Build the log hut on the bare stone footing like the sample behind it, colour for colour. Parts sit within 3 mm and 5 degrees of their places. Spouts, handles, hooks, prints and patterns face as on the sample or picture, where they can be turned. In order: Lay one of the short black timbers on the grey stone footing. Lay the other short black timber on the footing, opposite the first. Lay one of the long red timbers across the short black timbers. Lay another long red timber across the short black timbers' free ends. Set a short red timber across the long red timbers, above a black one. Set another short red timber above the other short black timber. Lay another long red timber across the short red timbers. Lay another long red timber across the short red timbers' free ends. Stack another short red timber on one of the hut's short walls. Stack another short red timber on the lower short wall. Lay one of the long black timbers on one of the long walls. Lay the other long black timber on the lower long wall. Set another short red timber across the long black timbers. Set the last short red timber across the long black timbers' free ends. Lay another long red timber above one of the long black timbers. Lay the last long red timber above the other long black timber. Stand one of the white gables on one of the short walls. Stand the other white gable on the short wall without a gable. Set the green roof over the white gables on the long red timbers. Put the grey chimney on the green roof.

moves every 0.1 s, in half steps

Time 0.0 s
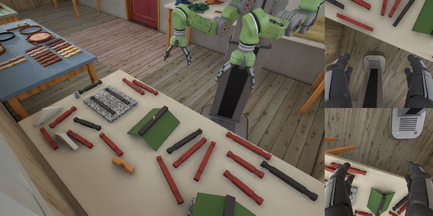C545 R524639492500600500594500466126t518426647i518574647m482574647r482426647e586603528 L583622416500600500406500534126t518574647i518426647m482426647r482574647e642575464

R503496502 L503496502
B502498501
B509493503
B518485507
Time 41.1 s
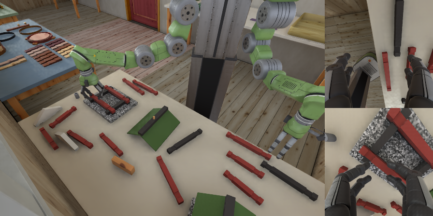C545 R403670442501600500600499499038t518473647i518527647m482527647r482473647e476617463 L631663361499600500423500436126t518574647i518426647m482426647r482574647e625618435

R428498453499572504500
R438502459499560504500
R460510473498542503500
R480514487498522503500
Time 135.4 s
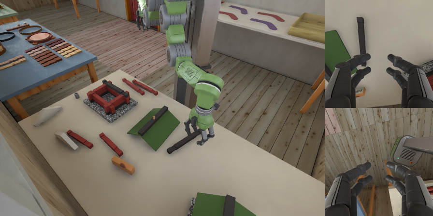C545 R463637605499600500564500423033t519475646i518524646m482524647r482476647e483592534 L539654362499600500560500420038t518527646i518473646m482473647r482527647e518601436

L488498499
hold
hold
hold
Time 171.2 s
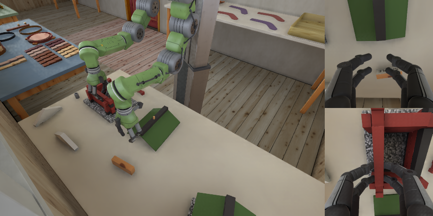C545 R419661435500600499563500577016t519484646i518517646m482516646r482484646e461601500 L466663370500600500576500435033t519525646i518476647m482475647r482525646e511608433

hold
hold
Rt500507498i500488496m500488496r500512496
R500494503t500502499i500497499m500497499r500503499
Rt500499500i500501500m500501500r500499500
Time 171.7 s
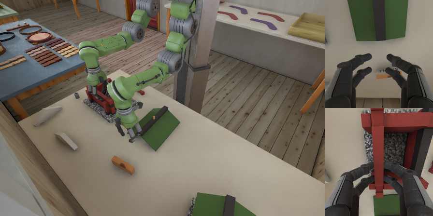C545 R419661435500600499563500577018t519483647i518517646m482517647r482483647e461601500 L466663370500600500576500435033t519525646i518476647m482475647r482525646e511608433

Rt500499500i500501500m500501500r500499500
Rt500499500i500502500m500502500r500498500
R503496502t500498500i500502500m500502500r500498500
R503494502t500493500i500507500m500507500r500493500
R502490504t500492500i500507500m500508500r500492500
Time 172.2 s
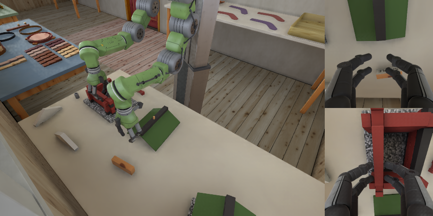C545 R419661435500600499563501577029t519478647i518522646m482522647r482478647e461601500 L466663370500600500576500435033t519525646i518476647m482475647r482525646e511608433

R502480504i500506500
R502470507t500497500
R512464520
R523466539502502501500r500499500
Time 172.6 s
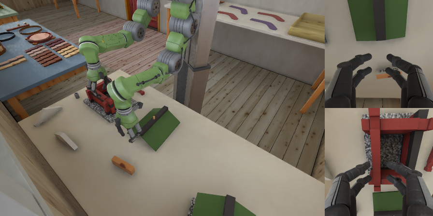C545 R421655437500600499564501577037t519473647i518527646m482527647r482473647e462600502 L466663370500600500576500435033t519525646i518476647m482475647r482525646e511608433

R542478569
R557490593501504498500
R566500610501506498500
R569506616501508498500
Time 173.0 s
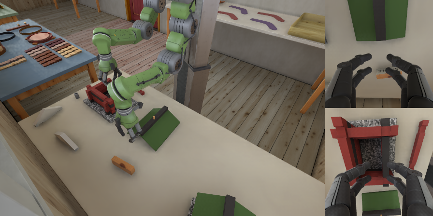C545 R432654456499600499566501575038t519473647i518527646m482527647r482473647e472604518 L466663370500600500576500435033t519525646i518476647m482475647r482525646e511608433

R569524619503506500500
R569544616503506500500
R567566612501506498500
R562576602501506498500
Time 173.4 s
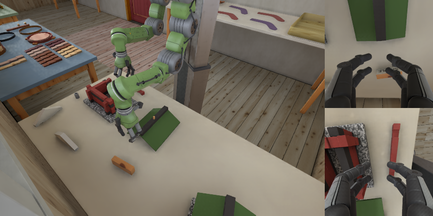C545 R446665480500600500569501572038t519473647i518527646m482527647r482473647e487608541 L466663370500600500576500435033t519525646i518476647m482475647r482525646e510608433

R548578581501506498500
R532568556
R518546529
R507524511
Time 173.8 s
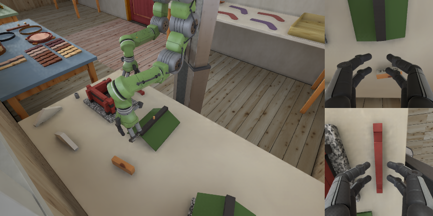C545 R452677490500600500571500570038t519473647i518527646m482527647r482473647e496608553 L466663370500600500576500435033t519525646i518476647m482475647r482525646e510608433

R502508501
hold
hold
hold
R500516503t500505500i500495500m500495500r500505500
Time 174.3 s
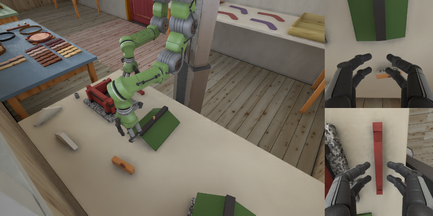C545 R452678490500600500571500571038t519473647i518527646m482527647r482473647e496608553 L466663370500600500576500435033t519525646i518476647m482475647r482525646e510608433

R500534503
R500538503t500505500i500495500m500495500r500505500
R500528503t500505500i500495500m500495500r500505500
R499514502t500505500i500495500m500495500r500505500
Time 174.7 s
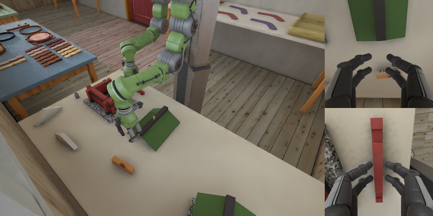C545 R452685490500600500571500571026t519480647i518521646m482521647r482479647e495610552 L466663370500600500576500435033t519525646i518476647m482475647r482525646e510608433

R502506501t500505500i500495500m500495500r500505500
R502500501t500505500i500495500m500495500r500505500
R502496501t499500500i500500501m500495500r500505500
R502490501t500503499i500496499m500496499r500504499
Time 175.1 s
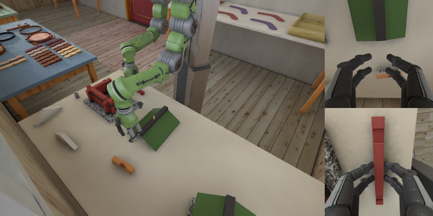C545 R452686490500600500571500571019t519483647i518518647m482518647r482483647e495610552 L466663370500600500576500435033t519525646i518476647m482475647r482525646e510608433

R502480501t500508496i500488495m500489495r500511495
R498454499t500513495i500482492m500482492r500517492
R497430495t500513495i500481492m500481492r500518492
R486414482500498500500i500482493
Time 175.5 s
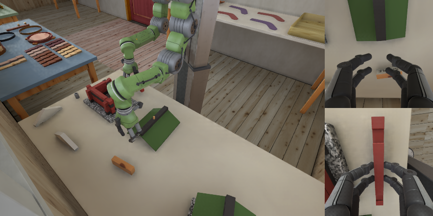C545 R452678489500600500571500571016t518484646i518517646m482516646r482484646e496609552 L466663370500600500576500435033t519525646i518476647m482475647r482525646e510608433

R476408463500496500500
R460408441500494500500
R447412422500492500500
R439426413500492500500
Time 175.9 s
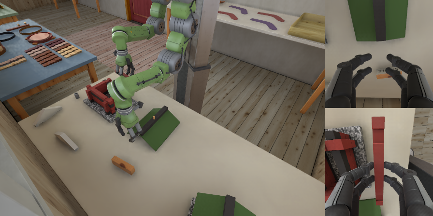C545 R444659478500600500568500573016t519484646i518517646m482516646r482484646e487607541 L466663370500600500576500435033t519525646i518476647m482475647r482525646e510608433

R440448414500492500500
R449480426502494501500
R461506443500494500500
R478516467
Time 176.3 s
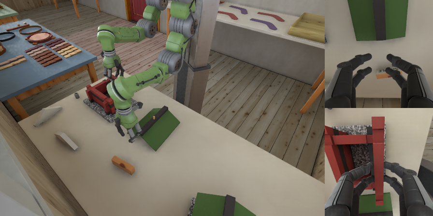C545 R433655462500600501564499577016t519484646i518517646m482516646r482484646e476605524 L466663370500600500576500435033t519525646i518476647m482475647r482525646e510608433

R491514485
hold
R500500503
R500498503
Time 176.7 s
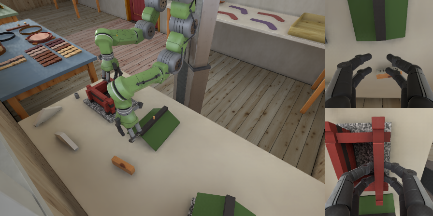C545 R431657460500600500564500577016t519484646i518517646m482516646r482484646e475606522 L466663370500600500576500435033t519525646i518476647m482475647r482525646e511608433

hold
hold
R500502503500498503500
R500506503
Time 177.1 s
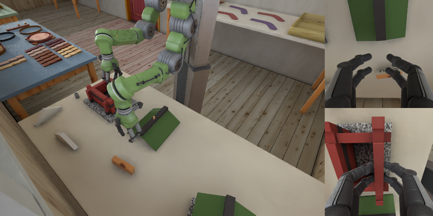C545 R431657460499600500563500577016t519484646i518517646m482516646r482484646e475606522 L466663370500600500576500435033t519525646i518476647m482475647r482525646e510608433

R502508504
R500508503
R500508503502498501500
R500508503
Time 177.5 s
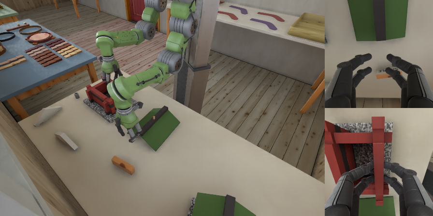C545 R431660460499600501563500578016t519484646i518517646m482516646r482484646e475607523 L466663370500600500576500435033t519525646i518476647m482475647r482525646e510608433

R502508501500500500500
R502508501
R502504504
R502502504
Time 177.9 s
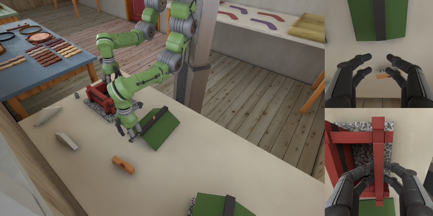C545 R431662460499600501563500578016t519484646i518517646m482516646r482484646e475607523 L466663370500600500576500435033t519525646i518476647m482475647r482525646e510608433

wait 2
R502496501t500510496i500485494m500485494r500514495
Rt500504498i500494498m500494498r500505498
Rt500499500i500501500m500501500r500499500
R500496503t500499500m500501500r500499500
Rt500499500i500502500m500502500r500499500
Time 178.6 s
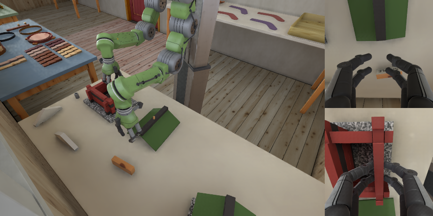C545 R431662460499600501563500578020t519482647i518519647m482518647r482482647e475607523 L466663370500600500576500435033t519525646i518476647m482475647r482525646e510608433

Rt500498500i500502500m500502500r500498500
R502494501t500495500i500505500m500505500r500495500
R502490501t500491500i500508500m500508500r500492500
R502478504r500493500
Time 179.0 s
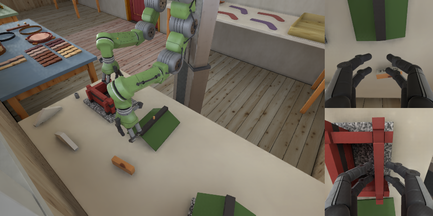C545 R431661460499600501563500578033t519475647i518524647m482524647r482476647e475607523 L466663370500600500576500435033t519525646i518476647m482475647r482525646e510608433

R497464508500502500500
R483448522500512500500
R465438538498526499500r500499500
R441454565498542499500
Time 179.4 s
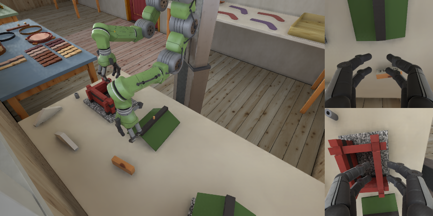C545 R426651465499600500572501569038t519473647i518527647m482527647r482473647e474605523 L466663370500600500576500435033t519525646i518476647m482475647r482525646e510608433

R419478586500556500500
R408494598500564500500
R402496601500568500500
R404498602500568500500
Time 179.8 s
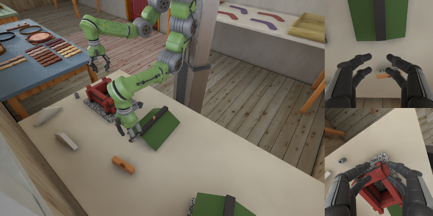C545 R406649485500600499595500530038t519473647i518527647m482527647r482473647e471604526 L466663370500600500576500435033t519525646i518476647m482475647r482525646e510608433

R405498601502566501500
R414498593502562501500
R425496579502552501500
R451496553502534501500
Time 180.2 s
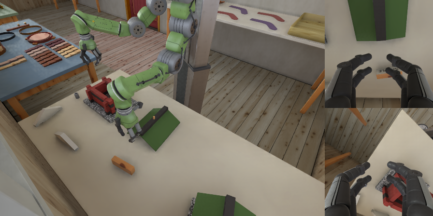C545 R389649503500600499599500490038t519473647i518527647m482527647r482473647e462604527 L466663370500600500576500435033t519525646i518476647m482475647r482525646e510608433

R475496529502520501500
R493498512
hold
hold
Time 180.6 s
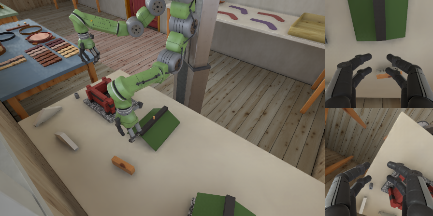C545 R387650505500600500599500484038t519473647i518527647m482527647r482473647e459604527 L466663370500600500576500435033t519525646i518476647m482475647r482525646e511608433

hold
hold
B501500506
R502496501 B503500517
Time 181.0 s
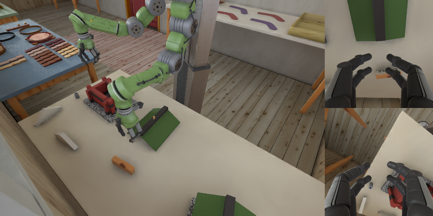C545 R387650504500600500599500486038t519473647i518527647m482527647r482473647e459604527 L467663370500600500577500436033t519525646i518476647m482475647r482525646e511608433

B506501531
B507501543
B509501554
B510502563
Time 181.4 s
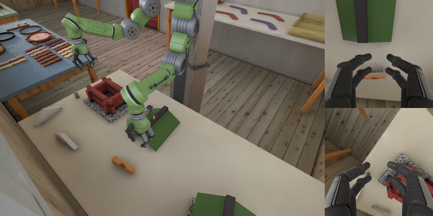C545 R384650485500600500600500499038t519473647i518527647m482527647r482473647e453604518 L481663362500600500584500446033t519525646i518476647m482475647r482525646e515608431

B512502570
B512502575
B513502578
B513503580
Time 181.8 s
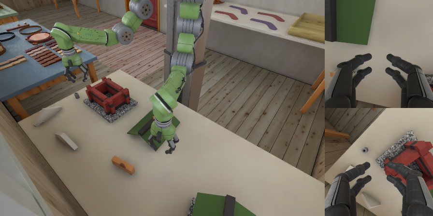C545 R385650453500600500598500521038t519473647i518527647m482527647r482473647e445604501 L507663355500600500594500466033t519525646i518476647m482475647r482525646e525608429

B513502579
B512502576
B511502569
B510502561
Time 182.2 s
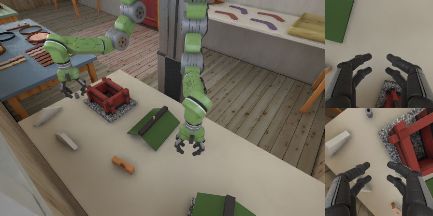C545 R393650422500600500591500541038t519473647i518527647m482527647r482473647e441604482 L533663353500600500599500487033t519525646i518476647m482475647r482525646e534608430

B509501552
B507501542
B505501530
B502500516
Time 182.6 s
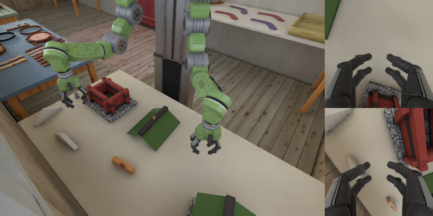C545 R399650408500600500586500551038t519473647i518527647m482527647r482473647e441604471 L546663354500600500600500498033t519525646i518476647m482475647r482525646e540608431

hold
hold
hold
hold
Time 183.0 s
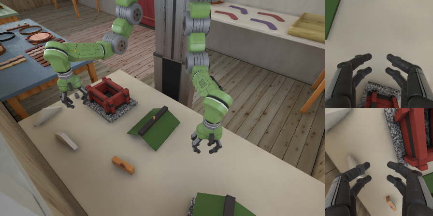C545 R400649408500600500586500551038t519473647i518527647m482527647r482473647e441604471 L546663355500600500600500498033t519525646i518476647m482475647r482525646e540608431

hold
hold
hold
hold
hold
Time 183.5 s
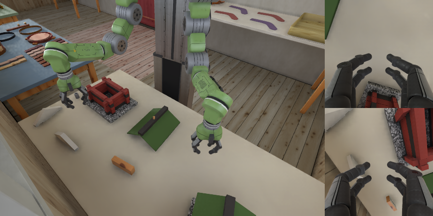C545 R400650407500600500586500551038t519473647i518527647m482527647r482473647e441604471 L546663354500600500600500498033t519525646i518476647m482475647r482525646e540608431

R493496505500504500500
R483496505500508500500
R459498511500522500500
R432498515500536500500
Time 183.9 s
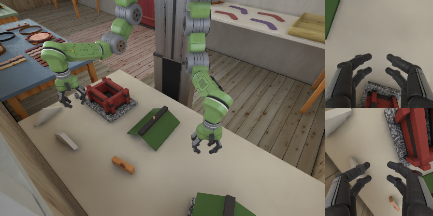C545 R395650408500600500590500545038t519473647i518527647m482527647r482473647e439603470 L546663354500600500600500498033t519525646i518476647m482475647r482525646e540608431

R406498522500548500500
R388502526500558500500
R378518529500564500500
R377534530499564502500
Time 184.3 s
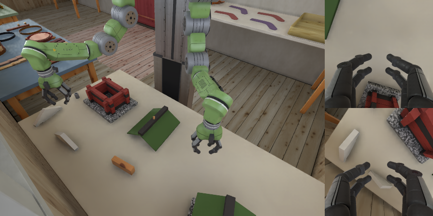C545 R373652413501600500600499506038t519473647i518527647m482527647r482473647e428602466 L546663354500600500600500498033t519525646i518476647m482475647r482525646e540608431

R378554529500562503500
R381570528500562503500
R397570523500554503500
R418560520498544503500
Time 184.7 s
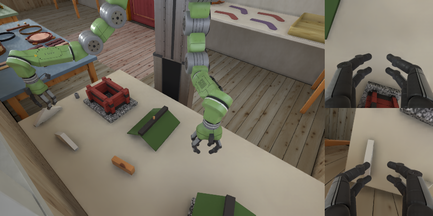C545 R349665419501600501593499464038t519473647i518527647m482527647r482473647e412598462 L546663354500600500600500498033t519525646i518476647m482475647r482525646e540608431

R449538513498530503500
R475520509499516504500
R493504502500506503500
R502498501
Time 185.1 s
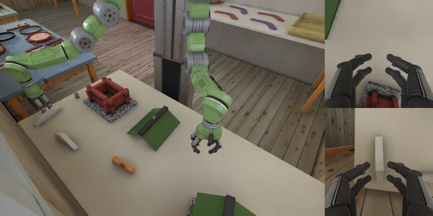C545 R341672420501600500587500451038t519473647i518527647m482527647r482473647e406595461 L546663354500600500600500498033t519525646i518476647m482475647r482525646e540608431

hold
hold
hold
hold
hold
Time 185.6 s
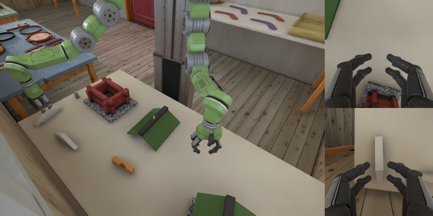C545 R341671420500600500587500451038t519473647i518527647m482527647r482473647e406595461 L546663354500600500600500498033t519525646i518476647m482475647r482525646e540608431

R504496501
hold
hold
hold
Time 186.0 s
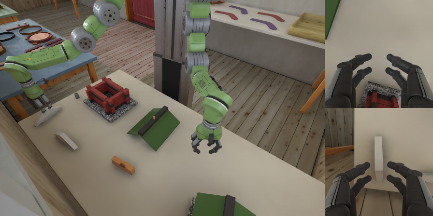C545 R341671420500600500587500451038t519473647i518527647m482527647r482473647e406595461 L546663354500600500600500498033t519525646i518476647m482475647r482525646e540608431

R503514502t500505500i500495500m500495500r500505500
R504532501
R504536501t500505500i500495500m500495500r500505500
R502526501499500502500t500505500i500495500m500495500r500505500
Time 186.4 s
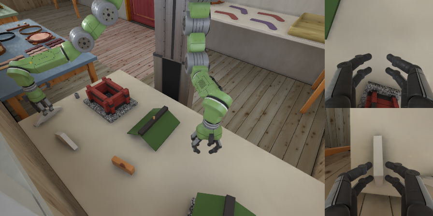C545 R342678420500600500587500451028t519478647i518522647m482522647r482478647e405594460 L546663354500600500600500498033t519525646i518476647m482475647r482525646e540608431

R502514501t500505500i500495500m500495500r500505500
R503504502t500505500i500495500m500495500r500505500
Rt500505500i500495500m500495500r500505500
Rt499500500i500495500m500495500r500505500
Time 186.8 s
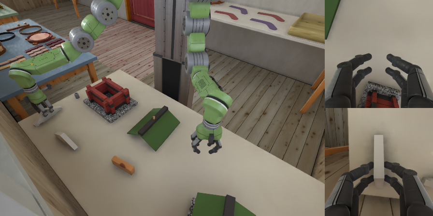C545 R342680420500600500587500451019t518483647i518518647m482518647r482482647e404594460 L546663354500600500600500498033t519525646i518476647m482475647r482525646e540608431

R503488502t500503499i500495498m500495498r500505498
R504478501t500508497i500488495m500488495r500512495
R512452497t500514495i500483493m500482492r500518492
R526428493t500513494i500483493r500518492
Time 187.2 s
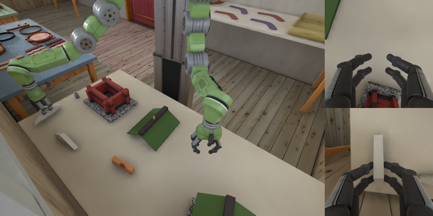C545 R343673419500600500587500451016t518484647i518516646m482516646r482484646e406596461 L546663354500600500600500498033t519525646i518476647m482475647r482525646e540608431

R552412485500502500500
R577406480500504500500t500512495
R598406476501506498500
R610410477501506498500r500517493
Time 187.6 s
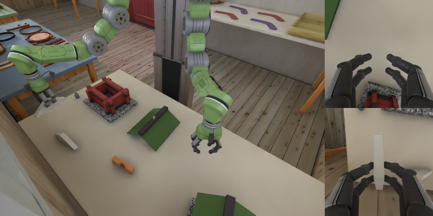C545 R356657416499600500586501448016t518484646i518516646m482516646r482484646e418601463 L546663354500600500600500498033t519525646i518476647m482475647r482525646e540608431

R616426482501506498500
R616446489500506497500
R615470499500506497500
R615488506
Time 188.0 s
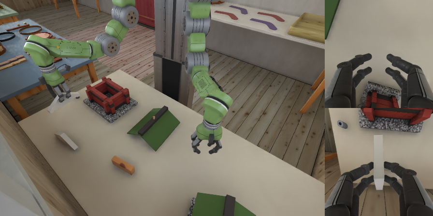C545 R383646413499600499583501445016t518484646i518516646m482516646r482484646e432604467 L546663354500600500600500498033t519525646i518476647m482475647r482525646e540608431

R616496515502504497500
R615498522502506497500
R613498531500506497500
R610500538500506497500e559502567 Le500504500
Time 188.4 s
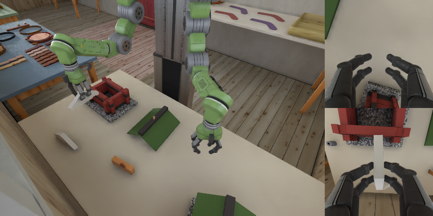C545 R406646417499600499581500442016t518484646i518516646m482516646r482484646e445607477 L546663354500600500600500498033t519525646i518476647m482475647r482525646e540608431

R607498549501506498500
R602498555501506498500
R598500560500506497500
R591500562501506498500
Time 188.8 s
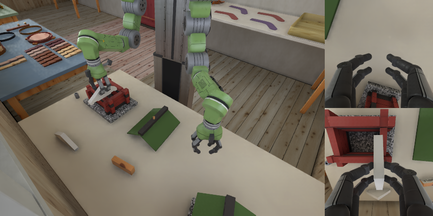C545 R427646428499600499578500438016t518484646i518516646m482516646r482484646e455607494 L546663354500600500600500498033t519525646i518476647m482475647r482525646e540608431

R575504557501504498500e525494578 Le500504500
R557506547
R535506530500502497500
R518504516
